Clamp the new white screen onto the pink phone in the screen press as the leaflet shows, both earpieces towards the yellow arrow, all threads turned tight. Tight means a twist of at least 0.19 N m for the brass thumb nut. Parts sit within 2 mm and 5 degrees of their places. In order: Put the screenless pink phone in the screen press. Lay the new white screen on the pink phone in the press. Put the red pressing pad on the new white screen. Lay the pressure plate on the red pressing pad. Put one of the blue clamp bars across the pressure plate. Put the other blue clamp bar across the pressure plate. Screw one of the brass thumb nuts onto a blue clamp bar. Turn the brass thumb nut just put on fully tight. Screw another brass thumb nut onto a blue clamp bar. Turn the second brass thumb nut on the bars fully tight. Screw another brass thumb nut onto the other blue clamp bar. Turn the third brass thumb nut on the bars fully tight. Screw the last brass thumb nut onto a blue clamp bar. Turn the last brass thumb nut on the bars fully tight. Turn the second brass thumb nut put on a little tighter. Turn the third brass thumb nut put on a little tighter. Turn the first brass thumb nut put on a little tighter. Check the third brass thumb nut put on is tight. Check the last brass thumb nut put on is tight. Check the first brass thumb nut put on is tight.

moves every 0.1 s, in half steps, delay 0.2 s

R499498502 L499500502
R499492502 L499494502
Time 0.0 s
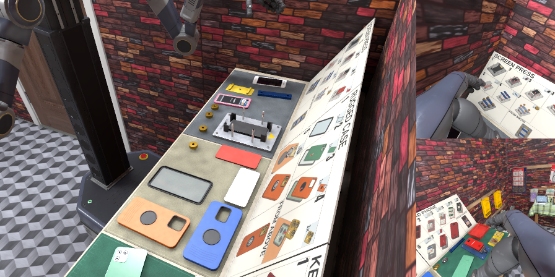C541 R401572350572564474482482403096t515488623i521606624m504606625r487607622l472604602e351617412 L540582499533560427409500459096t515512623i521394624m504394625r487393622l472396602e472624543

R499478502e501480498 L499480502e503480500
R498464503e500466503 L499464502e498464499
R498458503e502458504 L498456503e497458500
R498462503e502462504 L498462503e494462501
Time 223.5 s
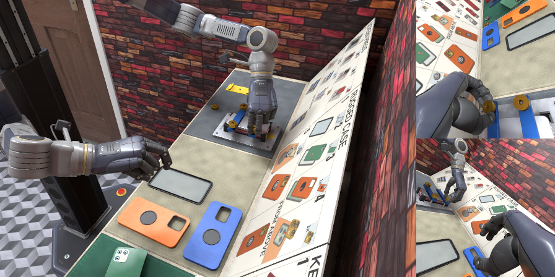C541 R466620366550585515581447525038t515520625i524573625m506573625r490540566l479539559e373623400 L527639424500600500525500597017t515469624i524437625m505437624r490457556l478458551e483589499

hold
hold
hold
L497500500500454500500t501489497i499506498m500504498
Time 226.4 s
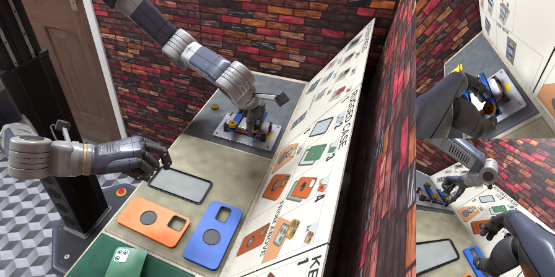C541 R466620366550585515581447525038t515520625i524573625m506573625r490540566l479539559e373623400 L526638424500600500458500409032t515477624i523429625m507429625r490460566l479461560e475598466

Lt500502500i500504500m500504500
Lt501489497i500507499m499507498r500500499l500500499
Lt502475492i499513497m499512496r500500497l500500497
Lt504466487i498515495m499514494
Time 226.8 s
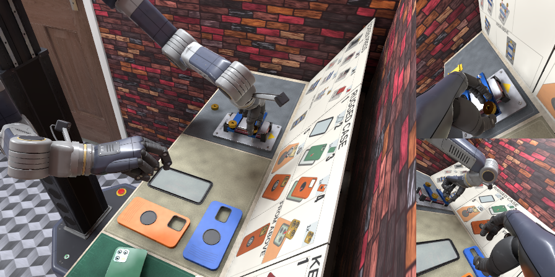C541 R466620366550585515581447525038t515520625i524573625m506573625r490540566l479539559e373623400 L526638424500600500458500409025t515474625i524434625m507435625r490460566l479461560e475598466

L499498502500502500500t504468487r500500497
L500498503500536500500t504470488i497515495r500500497l501499498
L502498504500578500500t504472489i497514495l501499498
L500500503500602500500t503475491i498512496m500511496r500500497l501499498e485530592
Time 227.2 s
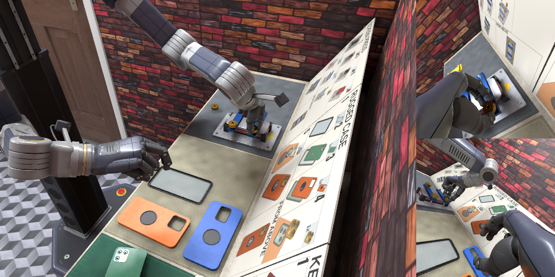C541 R466620366550585516581447525038t515520625i524573625m506573625r490540566l479539559e373623400 L526638424500600500454500411017t515469624i524437625m506438624r490460563l479461557e475599468

L500500503500608500500t502477492i499511497m500509497r500500497l500500498
L499500502500610500500t500479493i499509497m500507497l500500498e475522599
L500500500498610499500t499482494i498508497m500506497r500499497l500500498
L500500500498610499500t499484495i498507498m500505498l500499498e475506588
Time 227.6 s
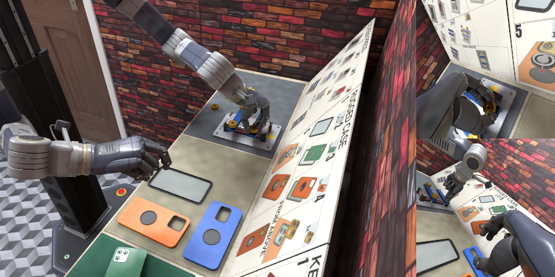C541 R466620366551585516581447525038t515520625i524573625m506573625r490540566l479539559e373622400 L526638424499600500410500457017t517470624i524438625m506439624r490460560l479460554e472604483

L497500500500608500500t499485495m500504498l500499498
L497498500500606500500t499484495m500505498r500499499
L498500499497602500500t499483495i499509497m500506497r500499499l500499499e514464556
L497500500497598500500i499510497m500508497
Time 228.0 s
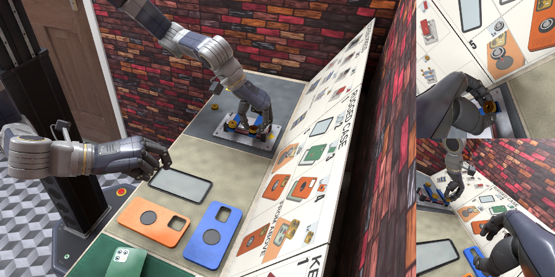C541 R466620366550585515581447525038t515520625i524573625m506573625r490540566l479539559e373623399 L526639424500600501411499545018t516470624i523436625m505438624r490459557l478459552e467604505

L497500500499596502500t499482494r500498499
L497500500499596502500t499482494i498510497
L497500500497598500500
L497500500498600499500
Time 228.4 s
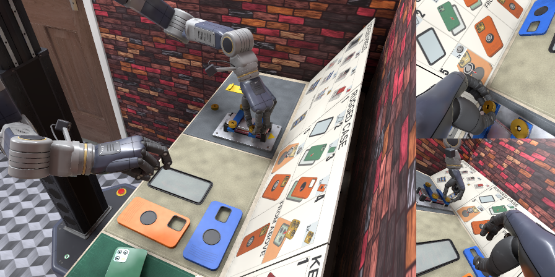C541 R466620366550585515581447525038t515520625i524573625m506573625r490540566l479539559e373623400 L526639424499600501464498593017t516469624i524437625m505438624r490458556l478458551e475595510

L497500500500604500500
L497498500499598502500
L497498500499558502500
L496498499499520502500
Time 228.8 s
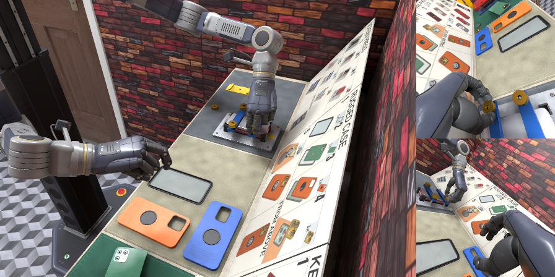C541 R466620366550585515581447525038t515520625i524573625m506573625r490540566l479539559e373623400 L526639424500600501538499593017t515469624i523436625m505437625r490457556l478458551e485586497

hold
hold
L497500500501454498500t500487497i499507498m501506498e480518542
L497500500503408500500t500496499i500502499m500502499
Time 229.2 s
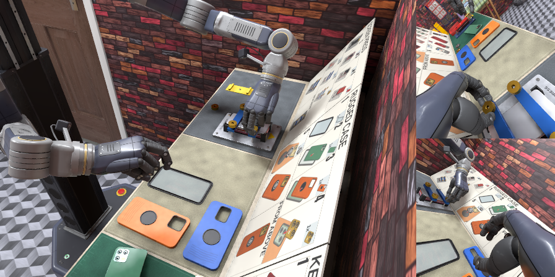C541 R466620367550585515581447525038t515520625i524573625m506573625r490540566l479539559e373623400 L526639424499600500553501585017t514469624i523437625m505437625r490457556l478458551e487585494

L496500502500396500500t500501500i500499500m500499500
L499500502500400500500t501502500i500497500m499498500e440556544
L500500500500402500500t502503500i499496500m500498500
L500500500500402497500t501504500i499496500m500497500
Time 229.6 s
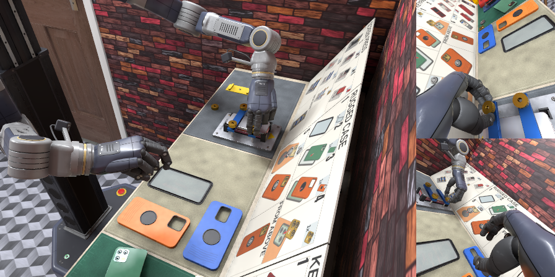C541 R466620367550585515581447525038t515520625i524573625m506573625r490540566l479539559e373622400 L526639424499600501495499600021t513471624i524435625m505435625r490457556l478458551e476594508

L498496499500404497500t501505500i500495500m501495500r500501502l500500503
L500496497500404497500t500504500m501495500r500502506l501502505
L500498497501400498500r500502505l501503505
L498498499501396498500t500502500r500503505l501502505
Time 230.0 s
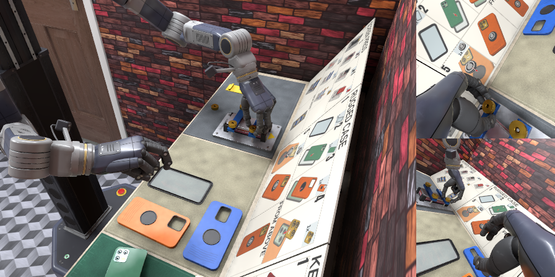C541 R466620367550585515581447525038t515520625i524573625m506573625r490540566l479539559e373623400 L526639424499600500430499571030t515476624i523430625m506431625r490458557l478458552e467604507

L498498499501394498500r500502503l500500503e510512426
L498498499501392498500r500501503l500500502
L497498500501390498500l500500502e531484410
L497498500501390498500
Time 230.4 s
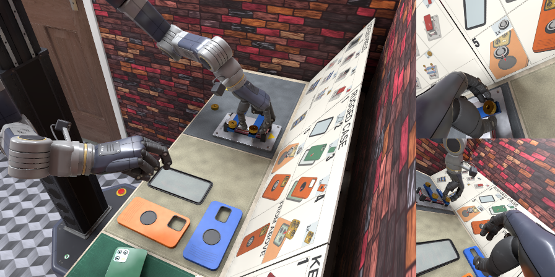C541 R466620366550585515581447525038t515520625i524573625m506573625r490540566l479539559e373623400 L527639424499600500400499501034t515478624i523429625m506429625r491461563l479460558e468607491

L498498499503392500500r500499501
L498498499502392501500r500499501
L496496499502410501500r500499501
L494498498502452501500e513476458
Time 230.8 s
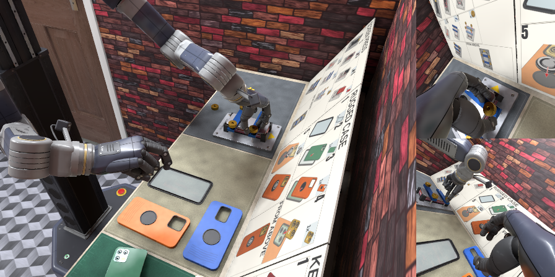C541 R466620366550585515581447525038t515520625i524573625m506573625r490540566l479539559e373622400 L527639424500600500432500427034t515478624i523429625m506429625r491460565l479461559e473601470

L494498501500486500500
L498498503
hold
Lt500494500i500506500m500506500
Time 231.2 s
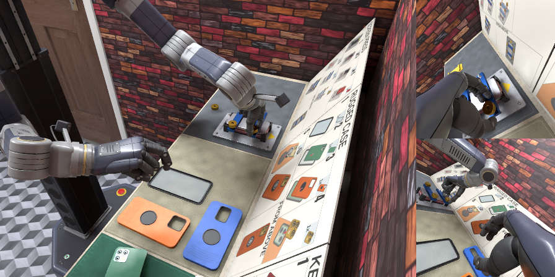C541 R466620366550585515581447525038t515520625i524573625m506573625r490540566l479539559e373623400 L526638424500600500458500409034t515478624i523429625m506429625r491460565l479461560e475599465

Lt501498500i500501500m500501500
Lt501488498i500505499m500505499r500500499l500500499
Lt500497500i500504500m500505500r500500501l500501500
Lt500501500i500504500m500504500
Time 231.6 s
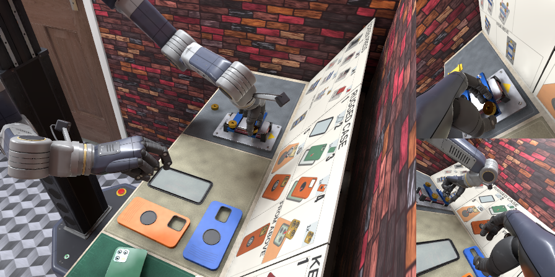C541 R466620366550585515581447525038t515520625i524573625m506573625r490540566l479539559e373623400 L526639424500600500458500409028t515475624i523432625m506432625r491460565l479461560e475598465

Lt500504501i500503501m500504501
Lt500499500i500501500m500501500
Lt501484496i499506498m500507497r499500498l501499498
Lt503470490i498512495m499512494r500500497
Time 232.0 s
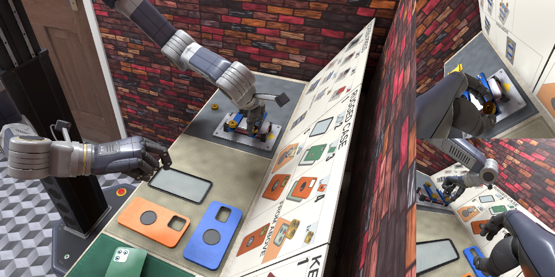C541 R466620366550585515581447525038t515520625i524573625m506573625r490540566l479539559e373623400 L526638424500600500458500409024t515475624i523436625m506436625r491460566l478461560e475598465

Lt504467487i498515495m499514493l501499497
L499498502500516500500t503470488r500500497
L500498503500558500500r500500497l500500498
L502498504500594500500t503474490m500512495l500500498
